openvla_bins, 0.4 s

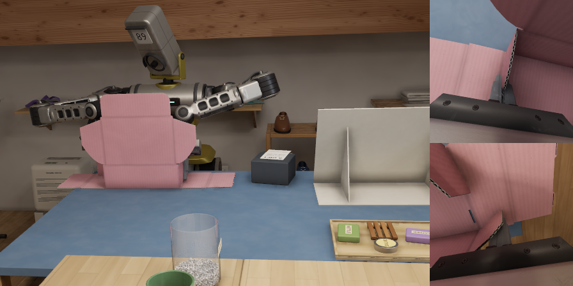R -390 90 1823, 4 97 25, -99 1 11, 0. L -104 109 1716, -2 98 -22, -99 1 12, 2. Base. Camera 537, -4 -97 -24

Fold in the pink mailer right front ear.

149 135 98 128 128 128 0 128 128 128 128 128 128 0 128 128 128
